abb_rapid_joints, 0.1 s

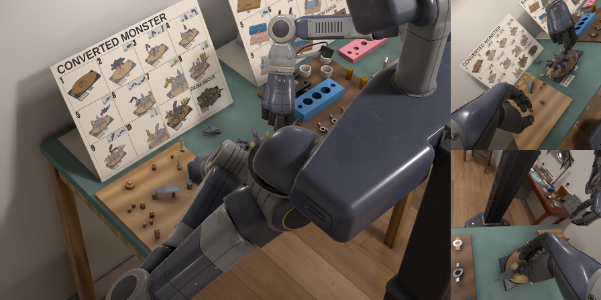R joints 41 72 -99 72 110 -84 -106, 431 -164 80, 2 -2 -100, -69 72 -2, 6, tips 15 36 124, 24 57 126, 7 58 125, -10 40 61, -21 40 55. L joints 70 57 -112 135 24 -75 51, 345 125 145, -1 0 -100, -94 33 1, 11, tips 15 -34 125, 24 -60 125, 6 -60 125, -10 -40 66, -22 -39 59. Torso joints 648. Base. Camera -402 787 1345, 50 -46 -73, -66 -75 1
T_ROB_R: MoveAbsJ [40.9,71.5,-98.7,71.8,109.8,-84.3,-105.7], vmax, fine, tool0;
T_ROB_R: g_MoveTo 6.5;
T_ROB_R: Set_thumb [14.9,36.2,124.5];
T_ROB_R: Set_index [24.4,56.9,125.5];
T_ROB_R: Set_middle [6.7,58.4,125.0];
T_ROB_R: Set_ring [-9.5,40.2,61.4];
T_ROB_R: Set_little [-21.0,40.0,55.5];
T_ROB_L: MoveAbsJ [70.1,57.1,-112.2,135.4,24.2,-75.2,50.8], vmax, fine, tool0;
T_ROB_L: g_MoveTo 11.4;
T_ROB_L: Set_thumb [15.4,-33.5,124.7];
T_ROB_L: Set_index [23.6,-60.0,125.0];
T_ROB_L: Set_middle [6.3,-59.9,124.7];
T_ROB_L: Set_ring [-10.1,-40.3,66.0];
T_ROB_L: Set_little [-21.6,-38.7,59.4];
Set_torso [648.4];
Set_base [0.0,0.0,0.0];

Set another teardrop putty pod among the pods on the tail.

T_ROB_R: MoveAbsJ [40.9,71.5,-98.7,71.8,109.8,-84.4,-105.8], vmax, fine, tool0;
T_ROB_R: g_MoveTo 0.0;
T_ROB_R: Set_thumb [15.7,41.0,123.1];
T_ROB_R: Set_index [23.0,53.8,124.3];
T_ROB_R: Set_middle [6.5,55.8,124.0];
T_ROB_R: Set_ring [-10.0,40.6,60.7];
T_ROB_R: Set_little [-20.6,40.1,55.5];
T_ROB_L: Set_thumb [15.3,-33.6,124.8];
T_ROB_L: Set_index [23.9,-59.5,125.0];
T_ROB_L: Set_ring [-10.2,-40.4,66.0];
T_ROB_L: Set_little [-21.3,-38.6,59.3];
Set_base [0.1,-0.1,0.0];
